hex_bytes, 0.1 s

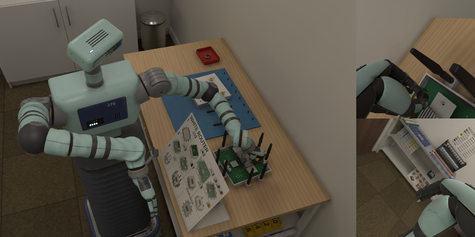R -71 1057 571, 0 100 0, 40 0 -92, 81, tips 13 -10 103, 18 89 104, 3 90 105. L 386 1311 917, 0 100 1, -99 0 -16, 2, tips 13 -29 104, 14 -50 105, 5 -38 53. Base. Camera 1405, 2 74 67, 100 -2 0

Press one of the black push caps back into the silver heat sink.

800800800800800800000800800800800800800800800800809803848800800800FFF800800800800800800800800800800800800
